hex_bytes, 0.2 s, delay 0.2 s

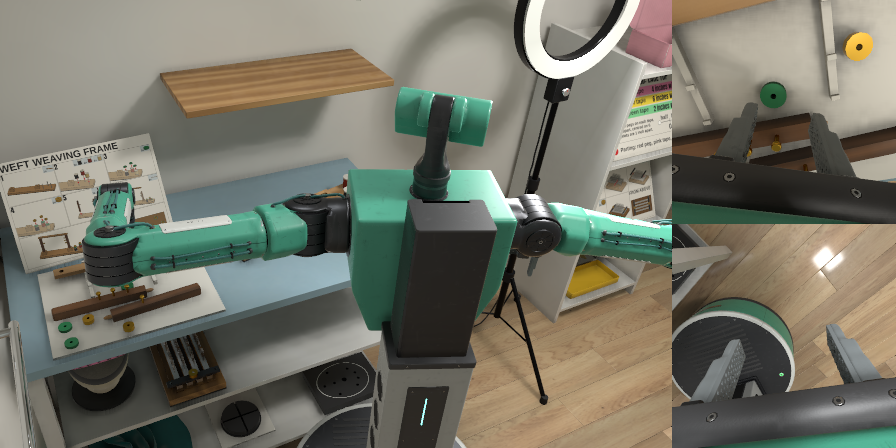R 580 1144 1413, 0 100 0, 100 0 -9, 76. L -486 1066 1276, 0 100 1, 100 0 7, 48. Base. Camera 1151, 3 58 81, 100 -5 0

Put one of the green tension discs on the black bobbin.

8008008008008008004F47FD7FC803800800800903800800800
